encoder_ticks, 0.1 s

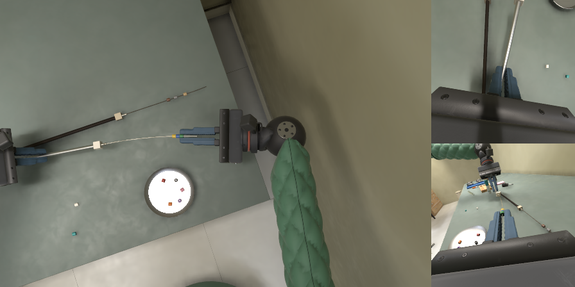R joints 28 -11 -17 46 86 -82 76, 752 244 851, -24 97 -8, 97 24 0, 7. L joints -1 53 -14 89 80 -63 -68, 632 546 823, 20 -45 -87, -91 -41 0, 7. Torso joints 931. Camera 688 167 1677, 8 1 -100, 25 -97 1
2367,1924,1853,2574,3028,1111,2912,7,2041,2650,1884,3055,2955,1330,1279,7,931

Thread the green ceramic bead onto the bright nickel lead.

2369,1923,1852,2570,3027,1107,2911,14,2039,2651,1885,3057,2956,1331,1279,0,931
